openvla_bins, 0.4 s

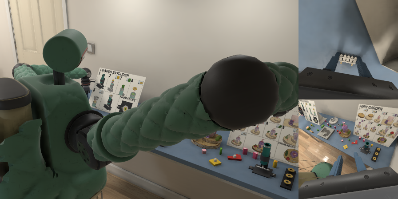R 424 48 1021, -10 39 92, 99 -3 12, 35. L -482 0 2130, -2 93 36, 24 36 -90, 51. Base. Camera 795, 2 -93 -36

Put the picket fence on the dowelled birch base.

128 128 128 128 128 128 81 128 112 120 128 128 128 112 128 128 128
